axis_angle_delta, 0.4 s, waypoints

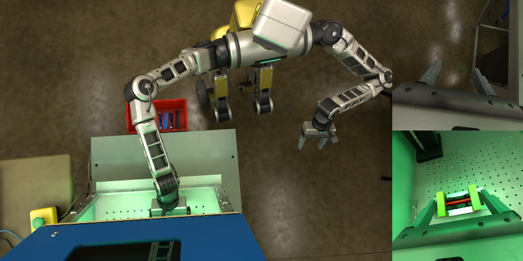R 607 -456 261, 70 -10 -71, -14 -99 0, 103. L 436 142 115, 55 -12 -83, -21 -98 0, 72. Base. Camera 439 -352 1284, -13 4 -99, 20 98 1

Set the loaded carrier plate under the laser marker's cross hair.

right position: 4.5 -0.8 -0.9; rotation: -0.07 -0.67 -0.74 0.3; gripper: 9.3
left position: 0.0 0.0 0.0
base: 0.0 0.0 0.0
